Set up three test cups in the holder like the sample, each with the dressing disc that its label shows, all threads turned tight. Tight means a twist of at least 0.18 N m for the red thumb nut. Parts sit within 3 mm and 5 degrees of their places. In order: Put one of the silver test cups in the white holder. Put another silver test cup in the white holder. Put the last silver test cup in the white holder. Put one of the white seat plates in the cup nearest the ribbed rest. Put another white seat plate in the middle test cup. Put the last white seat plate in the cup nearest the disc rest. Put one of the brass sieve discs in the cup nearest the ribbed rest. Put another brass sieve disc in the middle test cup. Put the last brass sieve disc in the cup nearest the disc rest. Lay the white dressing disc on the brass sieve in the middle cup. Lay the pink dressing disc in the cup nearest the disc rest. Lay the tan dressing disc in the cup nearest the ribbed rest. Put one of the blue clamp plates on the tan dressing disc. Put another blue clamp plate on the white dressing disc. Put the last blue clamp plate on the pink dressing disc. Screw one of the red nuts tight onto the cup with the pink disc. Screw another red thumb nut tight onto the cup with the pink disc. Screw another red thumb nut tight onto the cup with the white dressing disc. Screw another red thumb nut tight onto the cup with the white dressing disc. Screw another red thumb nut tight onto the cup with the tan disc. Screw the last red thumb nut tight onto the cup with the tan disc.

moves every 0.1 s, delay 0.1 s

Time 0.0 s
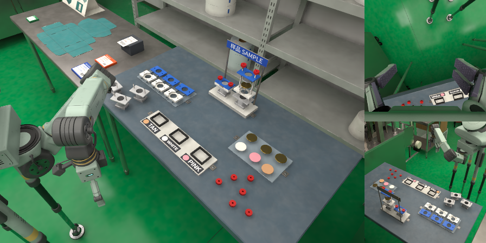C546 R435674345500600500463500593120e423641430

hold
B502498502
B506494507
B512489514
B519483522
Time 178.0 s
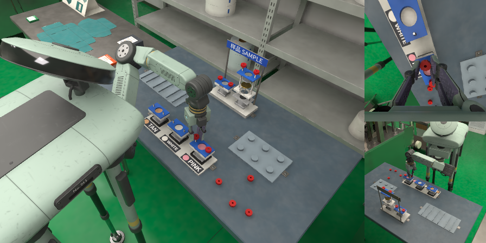C546 R511698414500600500592500538024e445645475

R500505500
R500505500
R500505500
R500505500
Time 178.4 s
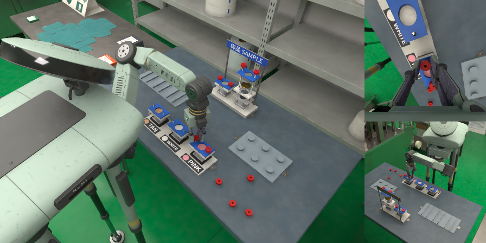C546 R511700414500600500592500538024e445646475

R500504500
R500502500
R500501500
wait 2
R500501500500522500500
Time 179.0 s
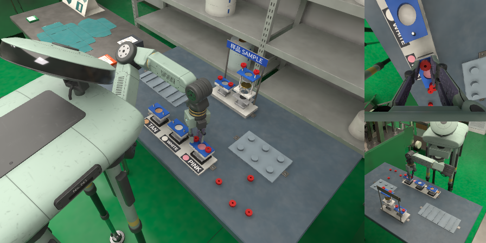C546 R511701414500600500592500538024e445646475

R500501500500545500500e518530513
R500501500500555500500
R501501500500555500500
R501501500500555500500e512521506
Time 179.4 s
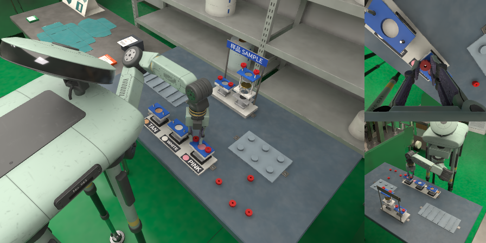C546 R511701414500600500599500487024e451656479

R500501500500555500500e504508502
R500501500500555500500e501503501
R501501500500555500500e501502501
R501501500500555500500e501503501
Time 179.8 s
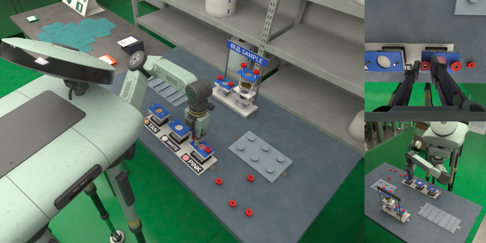C546 R511701414500600500560500420024e454661481

R501501500500554500500e501504502
R501501500500554500500e501503501
R501501500500554500500e499499500
R501501500500554500500e498498500
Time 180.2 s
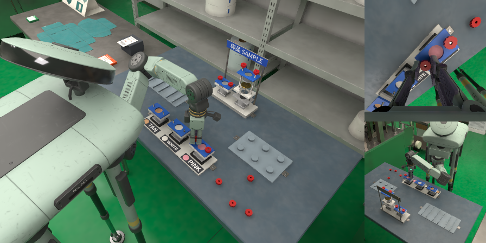C546 R511701414500600500483500402024e455662481

R501501500500555500500e499500501
R501501500500555500500e501501500
R501501499500555500500e499498500
R501501499500556500500e499497499
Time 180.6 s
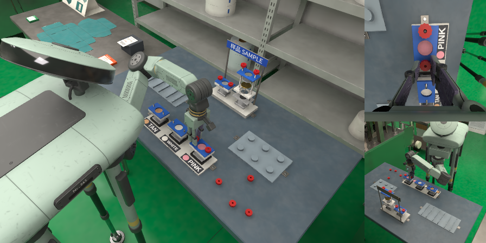C546 R511701414500600500418500443024e455662481

R501501500500556500500e500500500
R500501500500555500500e500501500
R500501500500554500500e499498499
R500501499500554500500e503503500
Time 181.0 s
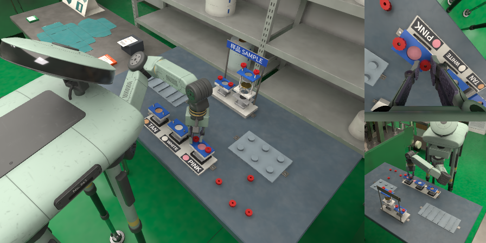C546 R512701414500600500402500522024e454661481

R500501499500555500500e504505501
R500501500500554500500e501500499
R500501500500555500500e498497499
R500501500500555500500e500499499
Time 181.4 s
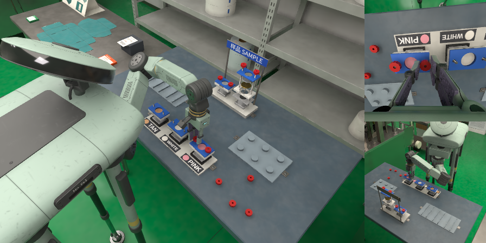C546 R511701414500600500448500585024e455662481

R500501500500554500500e501501500
R500501500500554500500e508512502
R500501500500551500500e506509502
R500501500500533500500e501501500
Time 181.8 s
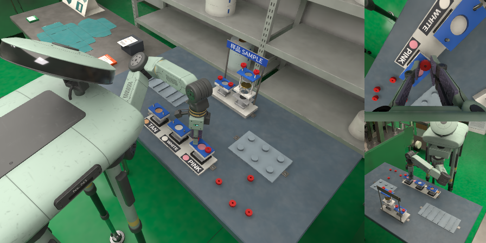C546 R511701414500600500524500597024e456664481

R500501500500512500500
hold
hold
R500501500500477500510
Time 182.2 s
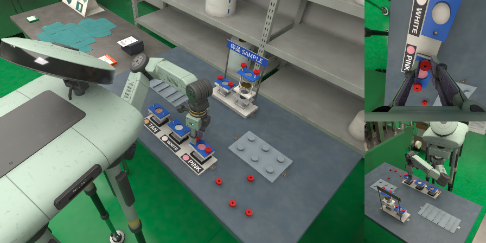C546 R511701414500600500552500585024e456664481

R500501500500454500500e483472493
R500501500501445500500
R500500500500444500500e488479493
R500500500500444500500e495494498
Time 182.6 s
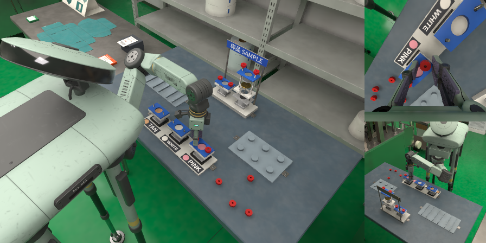C546 R511702414500600500503500600034e451655479

R501500500500444500500e499499500
R500499500500445500500e498498499
R500499500500444500500e499499500
R500500500500445500500e500501501
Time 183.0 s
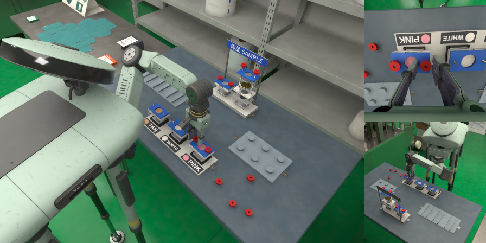C546 R512701414500600500428500570034e449652478

R500501500500445500500e499499500
R500501500500445500500e498499500
R500500501500445500500e500502501
R500500501500445500500e500502501
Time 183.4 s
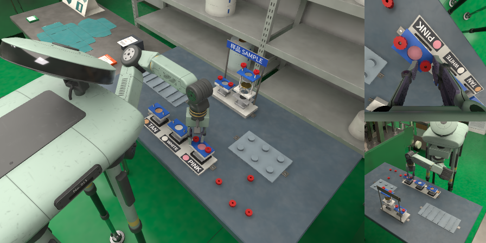C546 R512702414500600500400500496034e449652478

R500500500500445500500e499499500
R500500500500444500500e498497499
R500500500500444500500e500500500
R500500500500445500500e503506502
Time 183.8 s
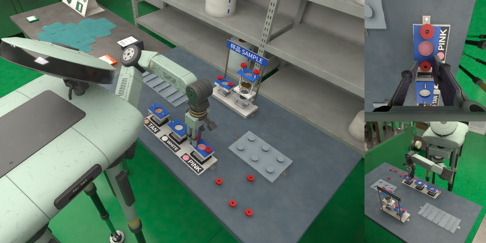C546 R512701414500600500435500424034e448652478

R500500500500444500500e503506502
R500500500500445500500e500500500
R499500500501445500500e499497499
R499500500501444500500e500499500
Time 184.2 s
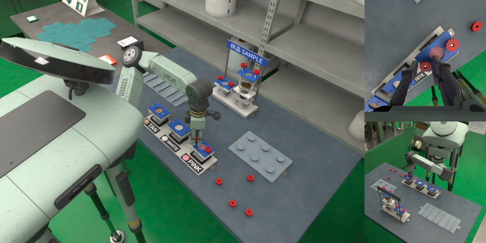C546 R512701414500600499499499400034e449653479

R500500500500444500500e501501500
R500500500500444500500e499498499
R500500500500444500500e498498499
R500500500500445500500e500500500
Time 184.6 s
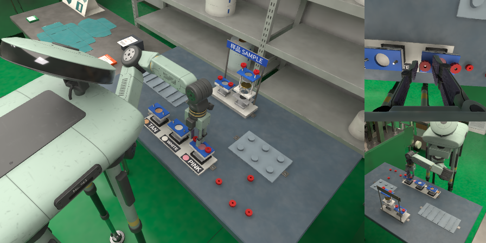C546 R511701414500600500579500439034e449653478

R500500499500449500500e496493498
R500500499500467500500
R500500500500488500500
hold
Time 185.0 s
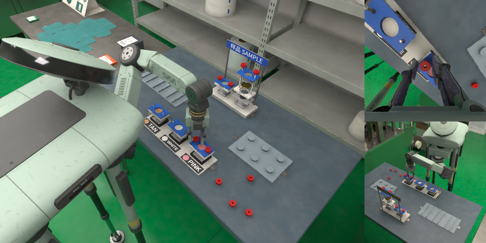C546 R511701414500600500600500503034e448650477

R500500500500500500482
hold
hold
hold
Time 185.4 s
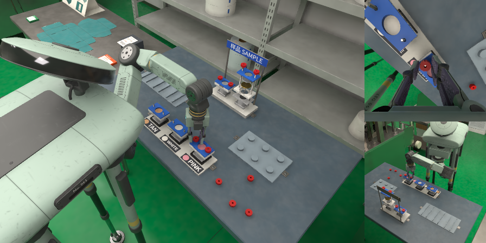C546 R511701414500600500600500504029e447650477

hold
hold
R500500500500504500500
R500500500500523500500
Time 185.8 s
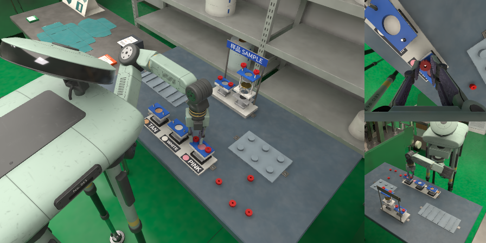C546 R511701414500600500600500504024e447650477

R500500500500545500500e517530511
R500500500500554500500
R501500501499557500500e513522506
R501500500500557500500e504507502
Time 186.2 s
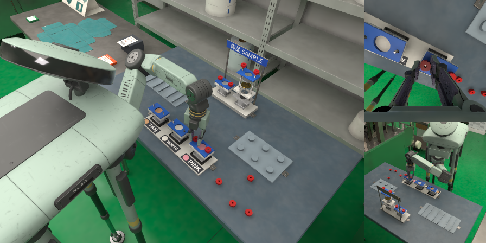C546 R511701414500600500588500453024e453659480

R501500500500557500500e501502501
R500500500500557499500e500503501
R501500500500556500500e500499500
R501500500500557500500e499498500
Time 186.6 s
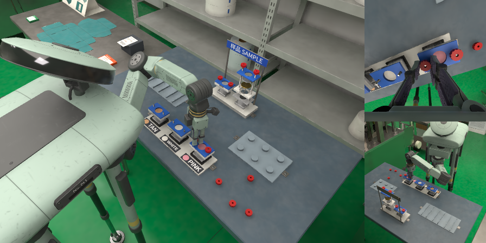C546 R511701414500600500524500403024e454662481

R501500500500557500500e500500500
R501500500500558500500e500502501
R501500500500558500500e499500501
R501500500500557500500e499498500
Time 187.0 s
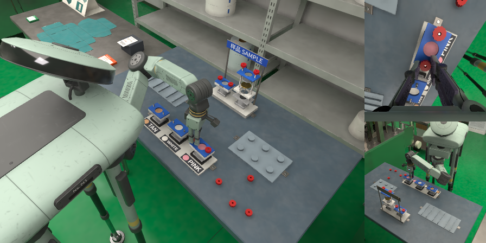C546 R511701414500600500444500417024e455662481

R501500500500556500500e500501501
R500500500500557500500e501503501
R500500499500556500500e499499500
R500500499500557500500e498497500
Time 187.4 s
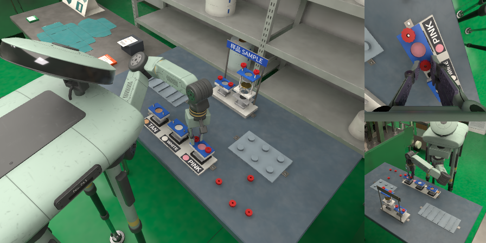C546 R512701414500600500401500486024e455662481

R500500499500558500500e500499500
R500500500500557500500e501503501
R500500500500557500500e500501500
R500500500500557500500e499499500
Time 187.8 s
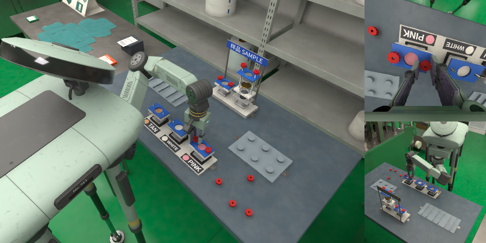C546 R512702414500600500423500564024e455662481

R500500499500557500500e501500500
R500500500500556500500e501501500
R500500500500556500500e499499500
R500500500500558500500e505509502
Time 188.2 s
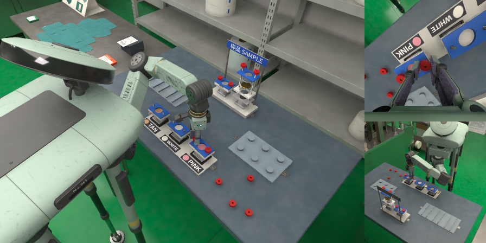C546 R512702414500600500496500600024e455662481

R500500500500553500500
R500500500500534500500
hold
hold
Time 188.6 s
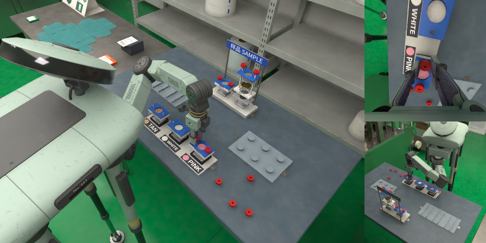C546 R511702414500600500562500579024e459668482

hold
R500500500500477500510e490484498
R500500500500454500500
R500500500500445500500
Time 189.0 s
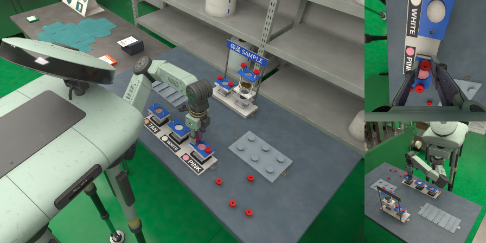C546 R512702414500600500553500585024e457666482

R500500500500444500500e479466490
R500500500500444500500e486478493
R500499500500443500500e495492497
R501500500500444499500e498499500
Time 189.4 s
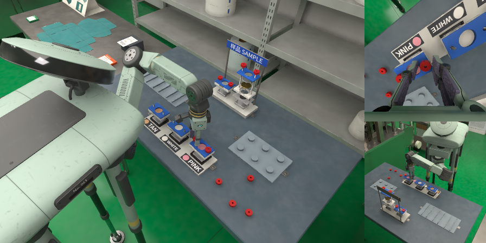C546 R511702414500600500473500596034e450653478

R500500500500444500500e498498500
R500500500500443500500e499500501
R500500501500443500500e500501501
R500500501500444500500e499500500
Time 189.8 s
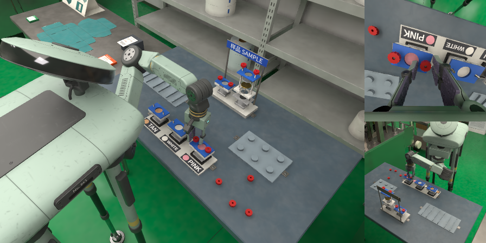C546 R512702414500600500411500546034e449653478

R500500500500445500500e498498499
R500500500500444500500e499500500
R500500500500443500500e500500500
R500500500500444500500e502504502
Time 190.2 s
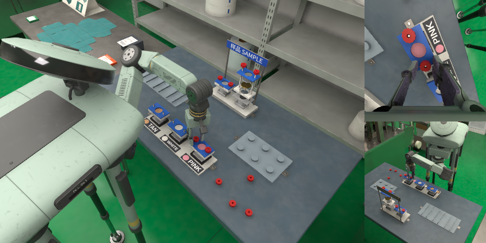C546 R512702414500600500406500465034e449652478

R500500500500443500500e501502501
R500500500500443500500e499500500
R499500500500444500500e499500500
R500500500500444500500e500500500
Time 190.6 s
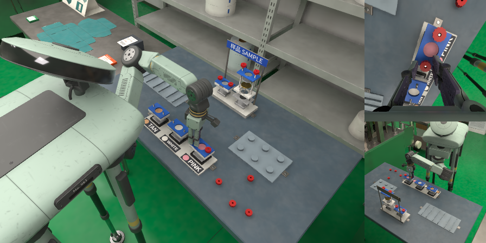C546 R512702414500600500462500407034e449653478

R500500500500443500500e499498499
R500500500500443500500e499498499
R499500500500444500500e500500500
R500500500500443500500e501500500
